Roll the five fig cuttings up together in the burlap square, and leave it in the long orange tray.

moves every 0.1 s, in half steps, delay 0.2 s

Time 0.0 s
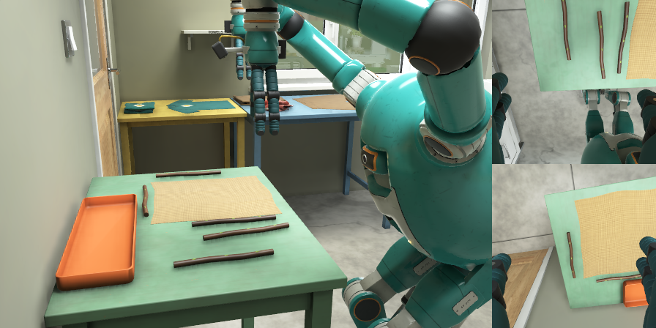C517 R496526555500600500512500401126t500425646i512574647m488574647e534497613 L505536441500600499488501599126t500575645i512426647m488426647e563501400

hold
B503503503
B512510511
B521518519
B527524525
B527524524
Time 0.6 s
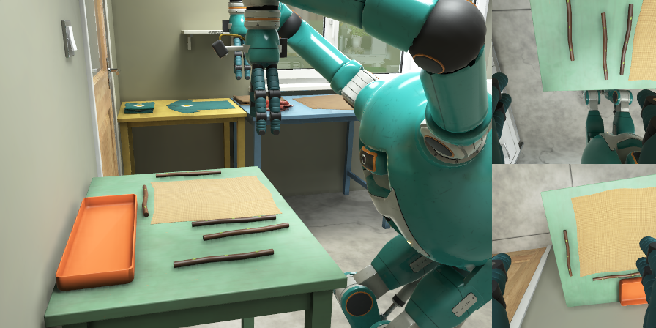C517 R494525551499600499514499401126t500425646i512574647m488574647e531497610 L504535436500600499486501599126t500575645i512426647m488426647e563501398

B521518519
B511509510
hold
hold
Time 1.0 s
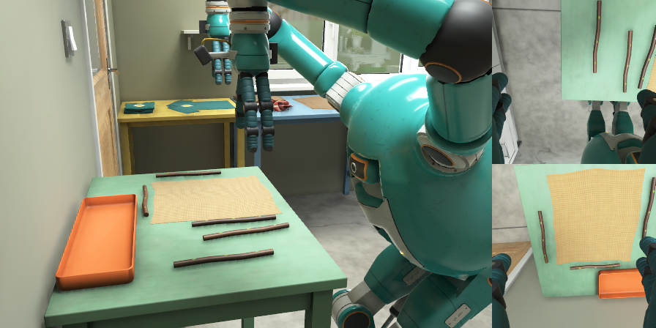C517 R482526532500600500520500402126t500425646i512574647m488574647e515497593 L500537418500600500480500598126t500575645i512426647m488426647e562501383

hold
hold
hold
hold
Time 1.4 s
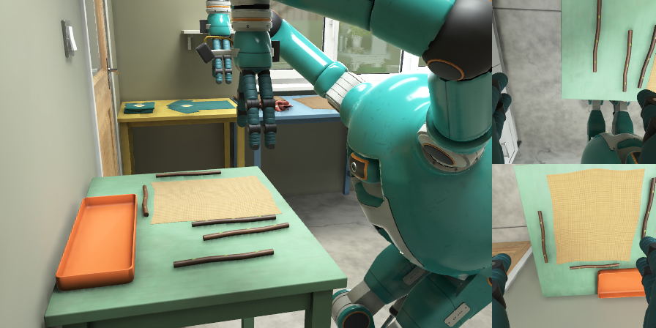C517 R482526532500600499520500402126t500425646i512574647m488574647e515497592 L500536418500600499479501598126t500575645i512426647m488426647e562501383

hold
R491518509t500506500i500494500m500494500 L498516520t500493500i500507500m500507500
R480540518t500512500i500488500m500488500 L494534542t500488500i500512500m500512500
R467566531 L490552567498500500500t500488500i500512500m500512500e463512513
R461582539498502500500t500510499i500490499m500490499 L487564585t500490500i500511500m500511500e452512522
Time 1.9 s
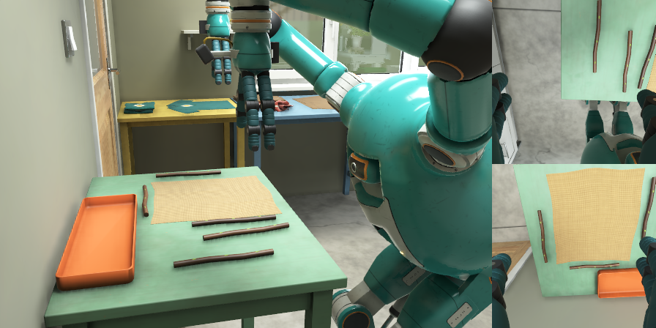C517 R482527532499600500520500402126t500426646i512573647m488573647e515497593 L500537419500600499479501598126t500574646i512427647m488427647e561501383

R456594544t500507500i500489500m500489500 L486576595t500493500i500511500m500511500e447508532
R454598546498502500500t500506500i500489500m500489500 L488578599500500500500t500495500i500511500m500511500e444502541
R454600546t500505500i500488500m500488500 L487578601t500495500i500511500m500511500e439504551
R452600546498500500500t500506500i500489500m500489500 L488578599498500500500t500494500i500511500m500511500e437508557
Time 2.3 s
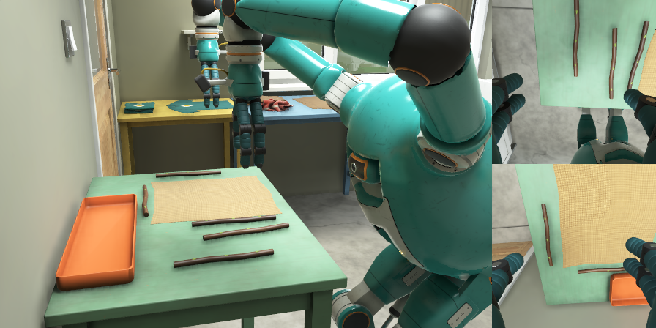C517 R475541538500600499519499402104t500439646i512560647m488560647e514505600 L498549434500600498479502598103t500561646i512441647m488441647e552503387

R454600546498500500500t500507500i500488500m500488500 L486580599t500493500i500511500m500511500e434512565
R456598542498502500500t500508500i500488500m500488500 L486580597500500500500t500492500i500511500m500511500e436516569
R465598535t500509500i500488500m500488500 L489584583t500491500i500512500m500512500e443526561
R474592526t500509500i500488500m500488500 L490584565t500491500i500512500m500512500e454530550
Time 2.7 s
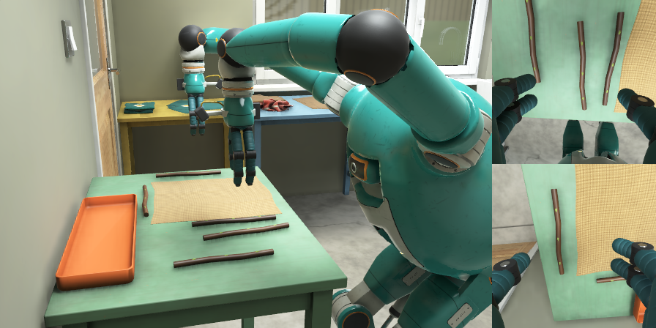C517 R463565549501600497519497402081t500446646i512545647m488545647e513514606 L494568458501600496479504598081t500553646i512455647m488455647e538504400

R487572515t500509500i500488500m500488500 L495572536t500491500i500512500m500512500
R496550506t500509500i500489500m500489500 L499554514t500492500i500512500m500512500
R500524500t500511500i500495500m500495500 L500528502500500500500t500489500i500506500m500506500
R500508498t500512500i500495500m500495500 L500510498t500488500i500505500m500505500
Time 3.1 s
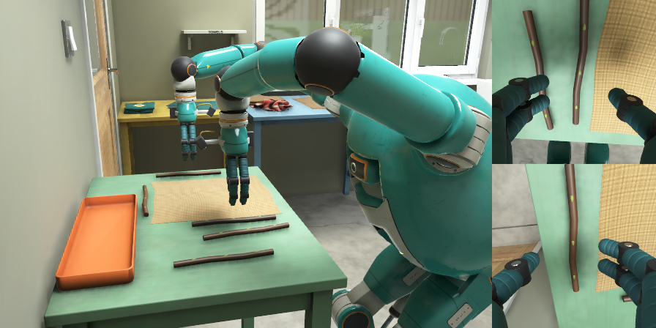C517 R457583555501600497518497402060t500455646i512533647m488533647e511521607 L492584472501600496480504598061t500544646i512467647m488467647e528510411

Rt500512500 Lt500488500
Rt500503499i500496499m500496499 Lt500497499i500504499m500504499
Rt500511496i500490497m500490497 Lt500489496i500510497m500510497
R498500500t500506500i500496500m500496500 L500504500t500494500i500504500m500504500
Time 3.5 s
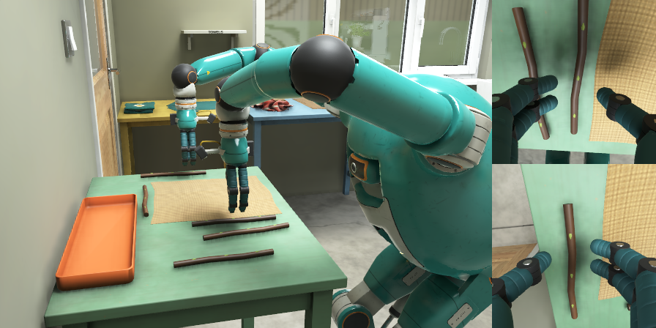C517 R457588555501600497518497402037t500470646i512524647m488524647e511522607 L492589473501600496479504598038t500531646i512476647m488476647e526512411

R484504499t500504501 L498522502500502500500t500496500i500502500m500502500
R468508499t500501502 L498542504500504500500t500498501i500499501m500499501
R452514498t500501500 L496550502t500499500
R442518497500502500500t500505498i500496499m500496499 L498544502t500494498i500504499m500504499
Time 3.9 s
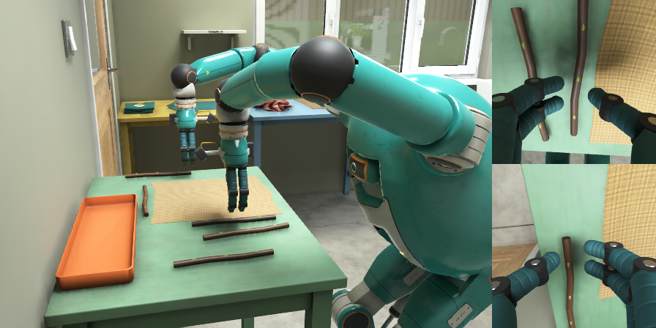C517 R455588555500600497518497402024t500477645i512518646m488518646e510522607 L492591473501600496480504598025t500523645i512482646m488482646e526513411

R448526496t500503500i500499500m500499500 L500526500t500498500i500500501m500500501
R460536497t500503499i500497499m500497499 Lt500497499i500503499m500503499
R478538500t500506498i500495498m500495498e485510483 Lt500492498i500506498m500506498
R492532499t500500501i500501500m500501500 Lt500491498i500507498m500507498
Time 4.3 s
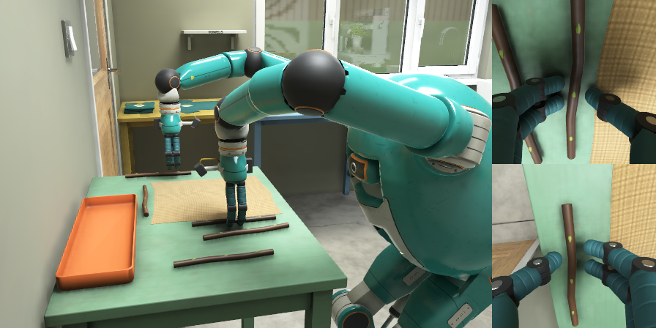C517 R444592554501600497517497401020t500480644i512517646m488517646e504525600 L492599474500600497481503598020t500520644i512483646m488483646e524517412

R498516498 Lt500492498
R502508500 Lt500497500i500502500m500502500
Rt500497502i500502501m500502501 Lt500502501i500499500m500499500
Rt500496502 L500506498i500499501m500499501
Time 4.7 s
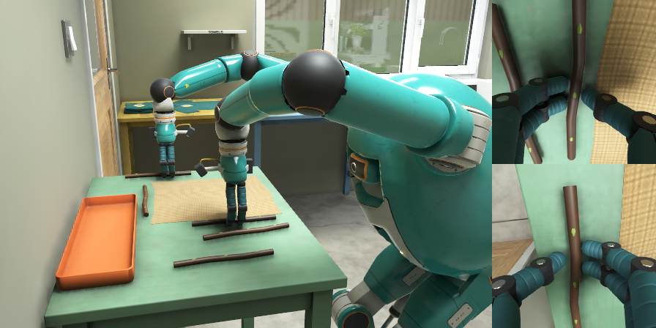C517 R441597554500600497517497401016t500483644i512517646m488516646e502526597 L492599474500600497481503598013t500516643i512486645m488486645e524517412

Rt500501501i500497500m500497500
R500508500t500503501i500495500m500495500 Lt500497499i500504499m500504499
R500504500 Lt500491497i500508497m500508497
Rt500503501i500495500m500495500 Lt500488496i500510496m500510496
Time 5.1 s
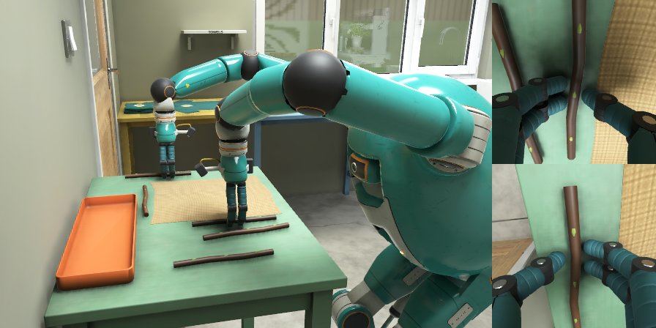C517 R441597554500600497517497401017t500483645i512517646m488517646e502526597 L492599473500600497481503598014t500516644i512485646m488485646e524517412

Rt500502499i500498499m500498499 L500504498
Rt500508496i500494497m500494497
Rt500514494i500490496m500490496 Lt500489496i500510497m500510497
Rt500516493i500489496m500489496
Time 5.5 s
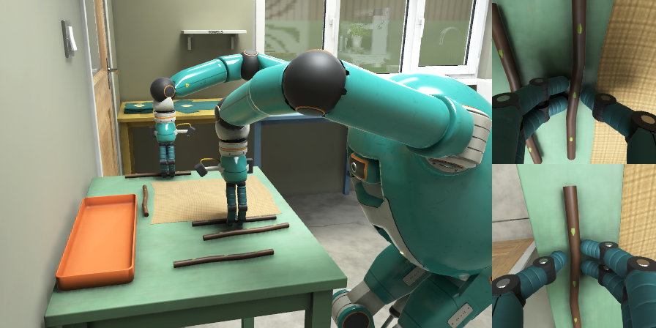C517 R441597554500600497517497401013t500484646i512514647m488514647e502526597 L492599474500600497481503598012t500515643i512487645m488487645e524517412

R502500500 L500500496
R502478500i500489496 L500480498
R502450500 L500458502500496500500
R504416500500494500500 L500442520500478500500t500487495e509464517
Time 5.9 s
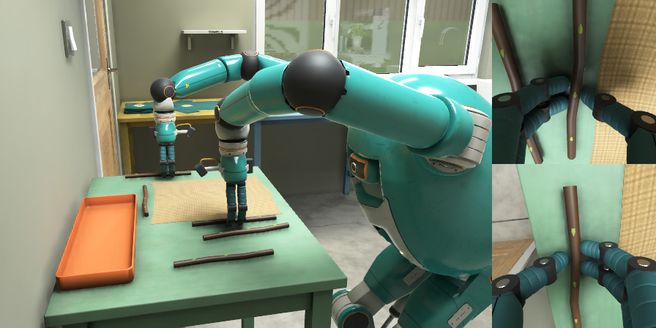C517 R442597554501600497517497401011t500486645i512514646m488514646e502526597 L492599473501600497481504598011t500515644i512487646m488487646e524517412

R512402505500482500500 L501444538498460500500
R527428512498460500500 L500464552498446500500
R542466520500442498500 L499488560500438500500
R546488522500434498500 L499500562500434500500
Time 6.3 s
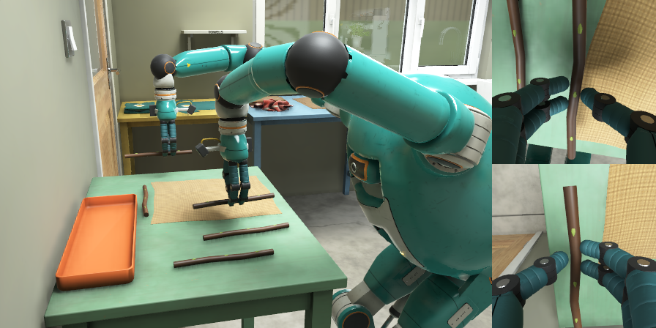C517 R443581554500600497523497403011t500486645i512514646m488514646e504521598 L492589477501600496466504594011t500515644i512487646m488487646e525511415

R548496522500430498500 L501500562500432500500
R548500520500430498500 L501500562500432500500e495486560
R548502520500432500500 L501500562500434500500e497486560
R548500520500432500500 L501500562502434500500e497492558
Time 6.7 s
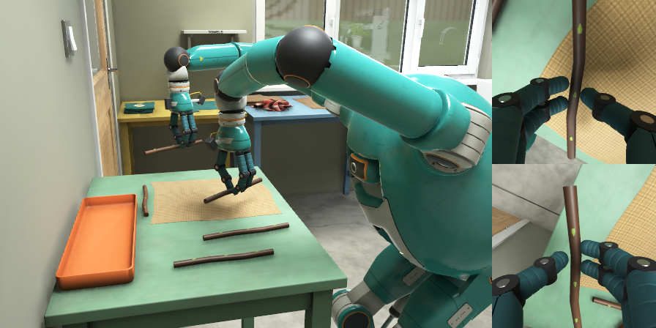C517 R454577560502600498570497429011t500486645i512514646m488514646e510520606 L492587492503600497422504562011t500515644i512487646m488487646e522509428

R550500522500432498500 L499500562502434500500e499494558
R548500522500432498500 L499502560500434500500
R546500520498432498500 L499504560500434500500
R546508520498434498500 L500524550500444500500
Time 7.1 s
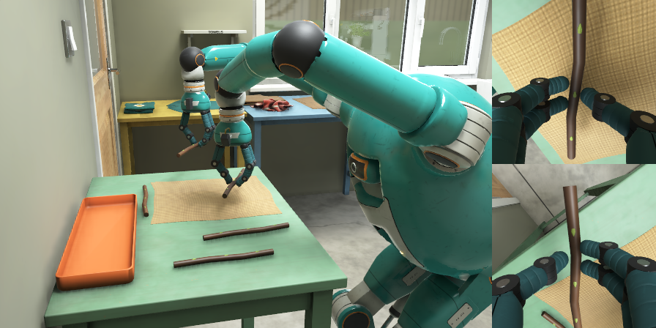C517 R463577564503600499594497466011t500486645i512514646m488514646e517521614 L491587504504600499403504524011t500515644i512487646m488487646e522507441

R543518518500442500500 L501546538500458500500
R527532512500462500500 L500552520502478500500
R512540505500484498500 L499544506502492500500
R502530500500496498500 L500526500
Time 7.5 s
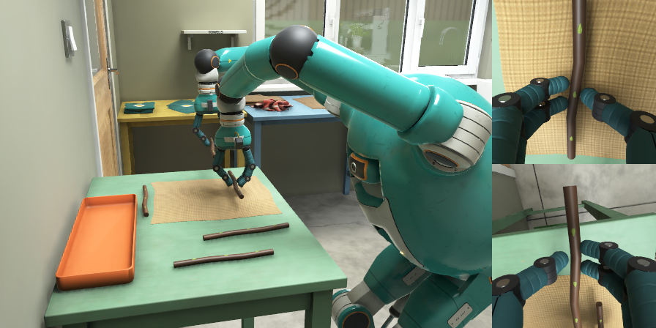C517 R474580569503600501599497517011t500486645i512514646m488514646e524523620 L491594516504600500402504481011t500515644i512487646m488487646e521509452

hold
hold
R502498500500500500500 L500500498
R500500498 Lt500490496i500508497m500508497
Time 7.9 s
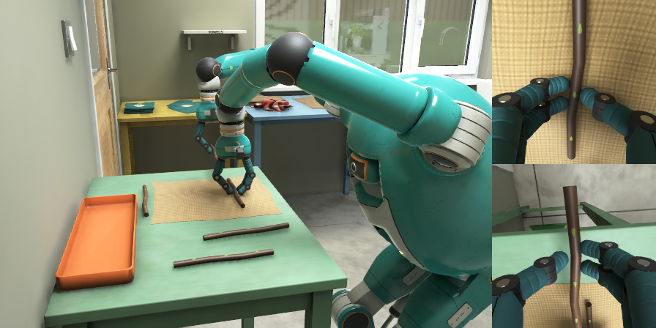C517 R474585569504600501598496521011t500486645i512514646m488514646e525524621 L491598516504600501402504479011t500515644i512487646m488487646e520511453

R501500484e495492494 L500500500498500500500t500497499i500503499m500503499
R505502468e485492487 L500494500t500501500i500499500m500499500
R506502450e476492480 L500472500t500502500i500498500m500498500
R508504434e466492471 L500450496502502500500t500503500i500496500m500496500
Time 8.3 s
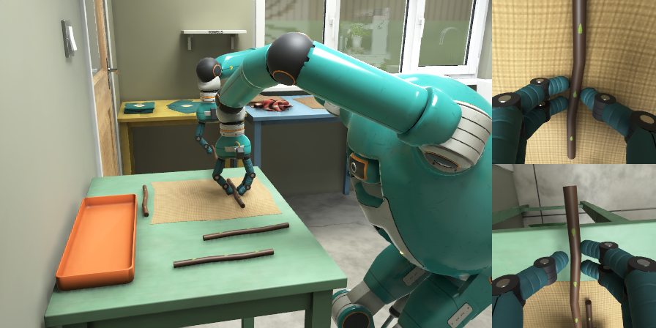C517 R475585567504600501598496521011t500486645i512514646m488514646e524523621 L491598516504600500402504479012t500516644i512487646m488487646e520511453

R511504419e459490462 L504436480502516500500t500504500i500496500m500496500
R514506411e454490454 L508436458500532500500t500512500i500487500m500487500
R512506407 L508458432500550500500t500510501
R512506409 L509488416500562500500t500508501m500490501
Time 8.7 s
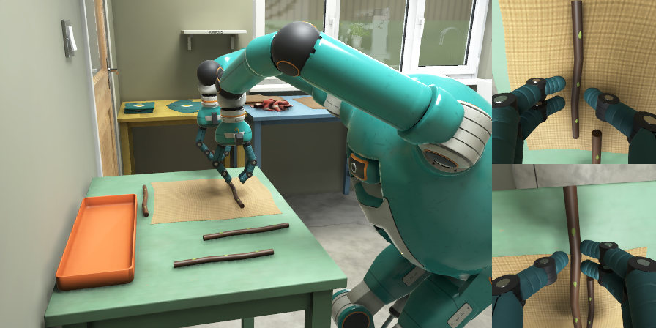C517 R477585554504600501598496521011t500486645i512514646m488514646e517522614 L492589514504600501401504484018t500519644i512484646m488484646e522507450

R512506409 L512502409498568500500i500495501e507498414
R512506409 L512502409498568500500e513498417
R512506411 L512502409500568500500t500501500m500499500
R511512415 L512502409500568500500
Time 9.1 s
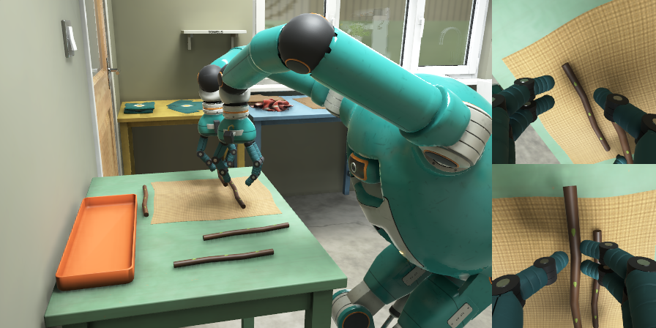C517 R480587532504600501598496521011t500486645i512514646m488514646e507520601 L494584495503600499406503533040t500529645i512472646m488472647e524504433

R510526433 L512500407500570500500
R506538458 L512502411498568500500
R504538480e488510481 L511502415498566500500e532512426
R501532494e495506494 L510506425500558500500e532512436
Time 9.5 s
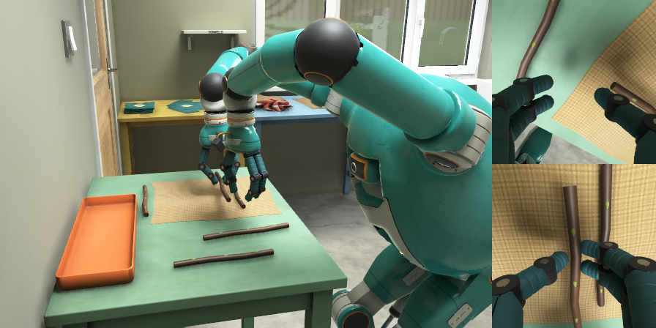C517 R482591515504600501598496521011t500486645i512514646m488514646e499520587 L497584475502600498434503575042t500530645i512471647m488471647e528506414

R500518500 L507520446500540500500e520516456
L502534472498522498500
L501524490
L500508500500502500500
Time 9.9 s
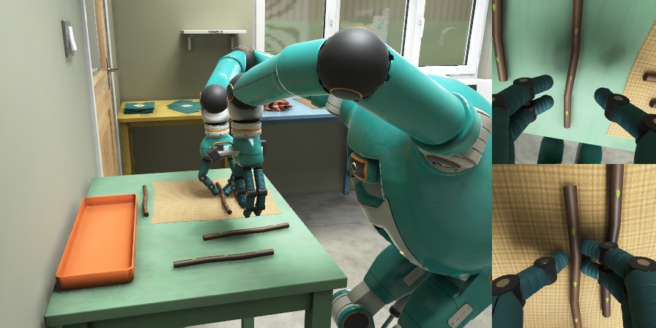C517 R483597514504600501598496521011t500486645i512514646m488514646e497522584 L499587461501600497465503594042t500530645i512471647m488471647e534509400

hold
L500500500
Rt500511496i500492497m500491497 L500502500t500496500i500505500m500504500
R500498500t500504499i500497499m500497499 L500514500t500495500i500506500m500505500
R500494500t500499500i500501500m500501500 L500528500500502500500m500505500
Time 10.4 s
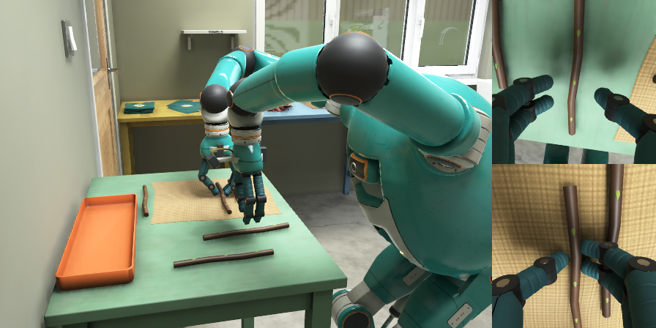C517 R482597514504600501598496521011t500486645i512514646m488514646e497522584 L499589460501600497468504595042t500530645i512471647m488471647e534511399

R500474500t500498500i500502500m500502500 L500534500500504500500t500495500i500506500m500505500
R496452500t500497500i500503500m500503500 L500534500t500495500i500506500m500505500
R472438496t500496500i500504500m500504500 L500528500i500506500m500505500
R445436489500498500500t500488500i500513500m500513500 L500522500t500496500i500506500m500505500
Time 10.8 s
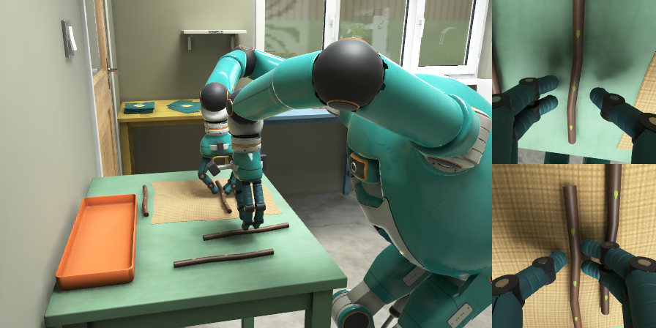C517 R482594514504600501598496521014t500484645i512515646m488515647e497521585 L499594460501600497469504595031t500525645i512477647m488476647e533513399

R413460483t500489500 L500516500t500496500i500506500m500505500
R387488478500498500500t500491500e479506440 L500510500t500496500i500506500m500505500
R377504477502498502500e474520428 L500510498t500496501i500506500m500505500
R376504475502496502500m500502500e475526416 Li500506500m500505500
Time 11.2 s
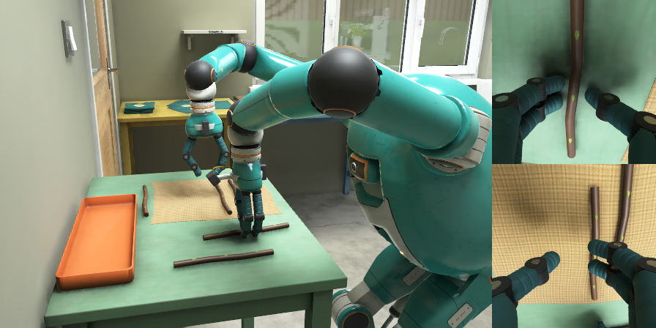C517 R471582512504600501598496521033t500474645i512524646m488524647e497519580 L499599460501600497469503595020t500519645i512484647m488482647e531516400

R387508478 Lt500498500i500503499m500505500
R399508481 Lt500501500i500501499m500506500
R429520488 Lt500497499i500504498m500502499
R458532492 Lt500490497i500508497m500505497
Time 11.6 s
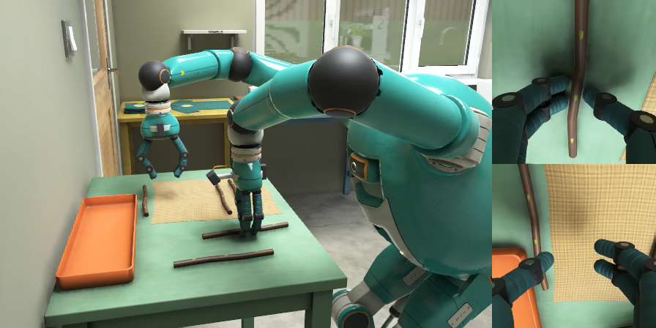C517 R446582506505600501597495523041t500470645i512528646m488528646e492524563 L499599461500600497469503595014t500518646i512487648m488487647e532516400

R480530498 Lt500484494i500512495m500509495
L500508496t500482493i500513495m500511495
R498502498500498502500 L500490496
L500466498
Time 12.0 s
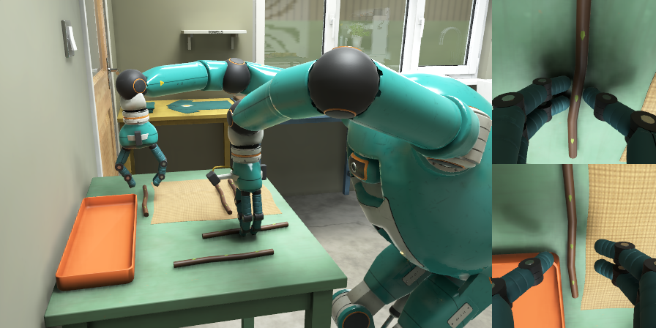C517 R435587505504600501597496523041t500470645i512528646m488529646e490530552 L499599461500600498469502595012t500517645i512489646m488488646e531516400

L496446522498484500500i500513495e502468520
L490442547498462500500e492460543
L484460571500446500500e479470562
L483482585500436500500e469482576
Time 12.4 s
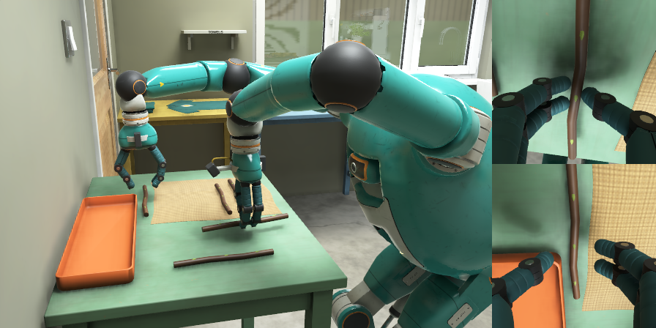C517 R435587504503600501597496524041t500470645i512528646m488529646e490530552 L498593462501600497465503594011t500516645i512489647m488488646e532512401

L482498589500432498500e467490583
L480500589500430500500e473492586
L480500589500430500500e479494584
L480500589500430500500
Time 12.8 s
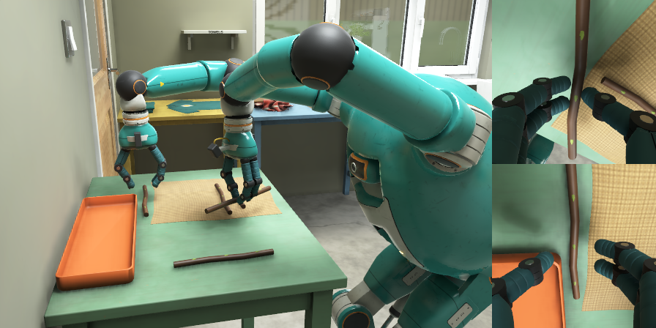C517 R435587504503600501597497524041t500470645i512528646m488529646e490530552 L495587479503600497427504569011t500516645i512489647m488488646e526508417

L480500589500432500500
L482500589500432502500
L483508585500434502500
L483522577502440500500
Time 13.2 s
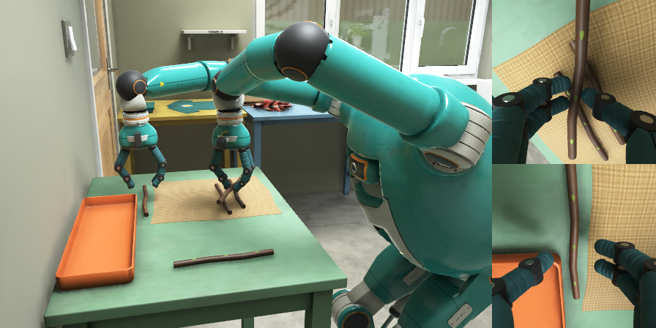C517 R435587504503600501597496524041t500470645i512528646m488529646e490530552 L490587498504600499403504523011t500516645i512489647m488488646e522507436

L488536551502458500500
L494544524500480500500
L499532506
L500514500
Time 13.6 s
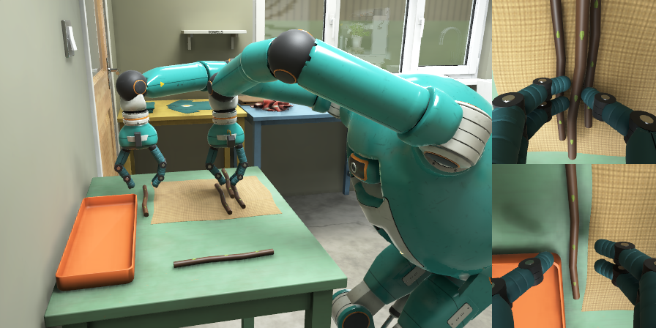C517 R435587505503600501597496524041t500470645i512528646m488529646e490530552 L487592514504600500402504481011t500516645i512489647m488488646e520511452

hold
hold
R498516504t500501500i500499500m500499500 Lt500486495i500512496
R497530506500502500500t500505500i500496500m500495500 L500502500t500494498i500506498m500505498
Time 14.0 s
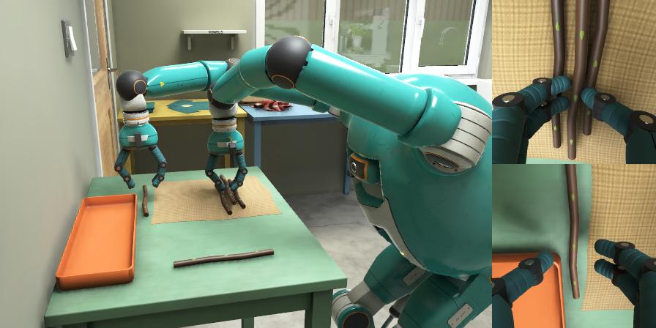C517 R435587504503600501597497524041t500470645i512528646m488529646e490530552 L487595515504600500402504479011t500516645i512488647m488488646e519513453

R497536506 L500500500t500501500i500499500m500499500
R496534504i500496500m500495500 L500496500t500502500i500498500m500498500
R498528504t500504500i500496500m500495500 L500478498t500503500i500497500m500497500
R500522502t500504500i500496500m500495500 L499458494t500504500i500497500m500496500
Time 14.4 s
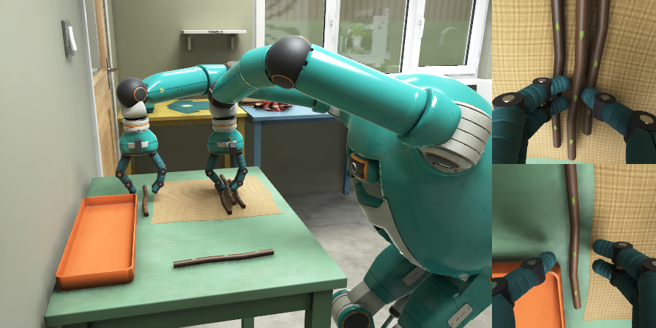C517 R435592505503600501597496523035t500474645i512526646m488526646e490532553 L487595515504600500402504479012t500517645i512488647m488487646e519513453

R500514500t500504500i500496500m500495500 L500446472t500510500i500488499m500489500
R500510498t500504500i500496500m500495500 L501448444t500511500i500486499m500486500e517458447
Rt500504500i500496500m500495500 L499466414t500508500
Rt500504500i500496500m500495500 L499490394500500500500i500493500
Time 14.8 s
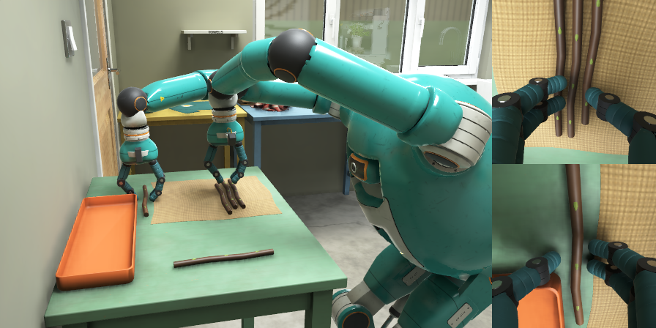C517 R434597506503600501597497523026t500478645i512522646m488520646e489534554 L487588513504600500402504479022t500522645i512483647m488483646e521509450

R502508500t500504500i500496500m500495500 L498502383
Rt500504500i500496500m500495500 L498504385
Rt500504500i500496500m500495500 L499514400
Rt500504500i500496500m500495500 L499528418
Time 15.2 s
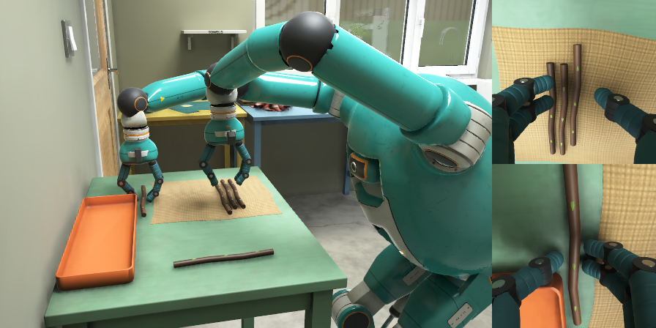C517 R434597505502600501597497523019t500481645i512518646m488515647e489534554 L487584494503600501402503479041t500530645i512472646m488472646e525503431

Rt500499500i500496500m500500499 L500538452
R504502500i500496500m500501499 L500538482500500500500
R504482500t500501500i500501500m500498499 L500524498
R506458501t500509497i500497498m500493498
